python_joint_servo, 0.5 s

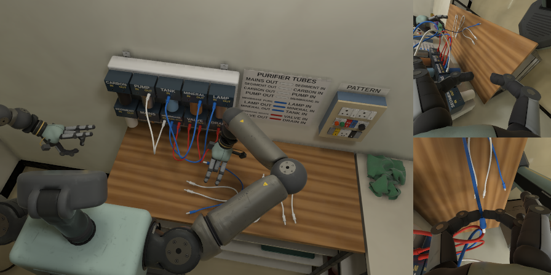R joints 110 53 -116 101 -73 27 -44, 492 -268 202, -16 25 -95, -99 -6 15, 2, tips 0 -12 129, 23 76 146, 0 8 131, -23 76 146. L joints 123 82 -124 117 -52 43 70, 435 249 288, -1 -77 -63, -38 59 -71, 27, tips 0 23 128, 23 -102 129, 0 -22 131, -23 -101 130. Torso joints 773. Base. Camera -133 -322 1329, 56 8 -83, 16 -99 2
right.servo_j([1.925, 0.920, -2.033, 1.770, -1.270, 0.463, -0.768])
right.gripper.move(0.002)
right.move_thumb(0.000, -0.012, 0.129)
right.move_index(0.023, 0.076, 0.146)
right.move_middle(0.000, 0.008, 0.131)
right.move_ring(-0.023, 0.076, 0.146)
left.servo_j([2.144, 1.435, -2.158, 2.036, -0.908, 0.753, 1.229])
left.gripper.move(0.027)
left.move_thumb(0.000, 0.023, 0.128)
left.move_index(0.023, -0.102, 0.129)
left.move_middle(0.000, -0.022, 0.131)
left.move_ring(-0.023, -0.101, 0.130)
torso.move(0.773)
base.move(0.000, 0.000, 0.000)

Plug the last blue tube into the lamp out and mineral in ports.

right.servo_j([2.202, 0.887, -2.142, 1.681, -1.311, 0.659, -0.451])
right.gripper.move(0.000)
right.move_thumb(0.000, 0.006, 0.117)
right.move_index(0.023, 0.077, 0.145)
right.move_middle(0.000, -0.018, 0.110)
right.move_ring(-0.023, 0.077, 0.145)
left.servo_j([2.050, 1.367, -2.180, 1.954, -0.786, 0.821, 1.404])
left.gripper.move(0.028)
left.move_thumb(0.000, 0.023, 0.129)
left.move_index(0.023, -0.103, 0.129)
left.move_ring(-0.023, -0.103, 0.130)
torso.move(0.774)
